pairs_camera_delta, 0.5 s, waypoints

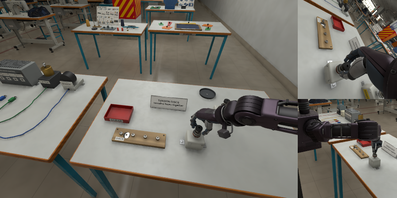R 194 115 514, 1 75 66, -59 -53 61, 30, tips 12 18 105, 20 61 105, 5 61 105, -8 34 55, -18 33 50. Base. Camera 546, 0 -74 -67

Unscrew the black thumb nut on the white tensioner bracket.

position x=-1 y=-2 z=+1 rotation rx=+0.2 ry=+44.7 rz=+40.1 grip=+1 thumb thumb_x=+0 thumb_y=+0 thumb_z=+0 index index_x=+0 index_y=+0 index_z=+0 middle middle_x=+0 middle_y=+1 middle_z=+0 ring ring_x=+0 ring_y=+0 ring_z=+0 little little_x=+0 little_y=+0 little_z=+0 | base forward=+0 left=+0 turn_left=+0.0
